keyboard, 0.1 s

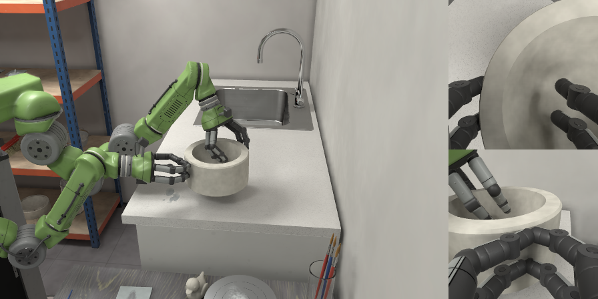R -116 581 1011, 97 16 18, 18 1 -98, 0, tips 18 4 141, 18 13 145, -18 7 147, -18 -2 145. L 19 576 1102, 41 88 -26, -79 20 -58, 63, tips 18 38 146, 18 -41 147, -18 -38 147, -18 38 146. Camera 705, 0 46 89, 100 1 0

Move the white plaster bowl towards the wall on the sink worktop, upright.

L> x15
